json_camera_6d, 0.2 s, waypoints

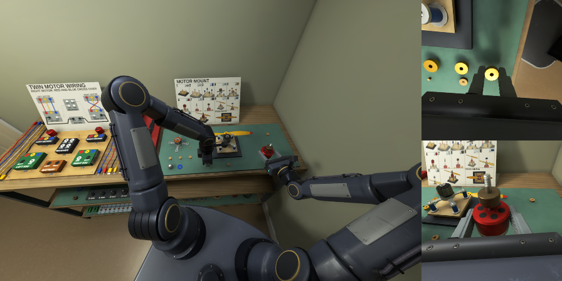R 277 56 699, -26 -57 78, 96 -21 17, 57. L -19 118 763, 0 62 78, 7 78 -62, 23. Base. Head 20 52. Camera 716, 0 -62 -79
{"right": {"position": [0.277, 0.056, 0.699], "rotation": [-0.071, -0.794, -0.603, 0.962, -0.214, 0.169], "gripper": 0.057}, "left": {"position": [-0.019, 0.118, 0.763], "rotation": [0.997, -0.057, 0.045, 0.073, 0.781, -0.620], "gripper": 0.023}, "base": [0.000, 0.000, 0.000], "head": [0.352, 0.901]}

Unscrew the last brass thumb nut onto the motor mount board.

{"right": {"position": [0.277, 0.056, 0.698], "rotation": [-0.071, -0.793, -0.604, 0.962, -0.215, 0.169], "gripper": 0.047}, "left": {"position": [-0.020, 0.127, 0.774], "rotation": [0.997, -0.061, 0.049, 0.078, 0.782, -0.619], "gripper": 0.000}, "base": [0.000, 0.000, 0.000], "head": [0.350, 0.901]}
